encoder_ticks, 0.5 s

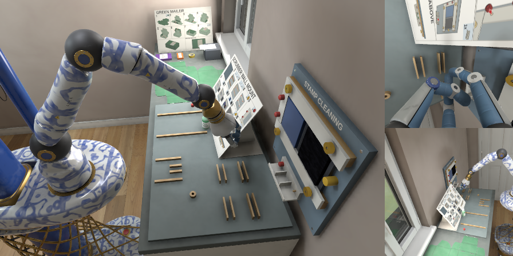R joints -4 30 0 99 7 24 28, 647 55 169, 46 8 -89, 78 -52 35, 13, tips 0 27 99, 6 5 146, -7 4 146. Torso joints 590. Base. Camera 470 -552 801, 3 74 -67, 100 -8 -4
1998,2385,2045,3174,2130,2322,2369,13,0,27,99,6,5,146,-7,4,146,590,0,0,2048

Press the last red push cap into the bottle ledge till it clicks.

1861,2419,2022,3065,2171,2548,2598,10,0,27,99,3,5,145,-5,3,145,590,0,0,2048
